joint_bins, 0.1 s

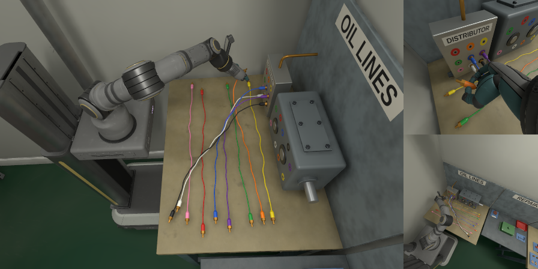R joints 30 52 72 104 85 -50 -31, 563 207 125, 29 61 -73, 63 -70 -34, 2, tips 14 29 90, 15 49 92, 6 38 53. Torso joints 571. Base. Camera 431 -516 810, -5 54 -84, 100 -1 -7

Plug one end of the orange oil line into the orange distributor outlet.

130 126 130 123 138 121 135 0 128 128 127 128 128 128 128 128 128 128 128 128 128
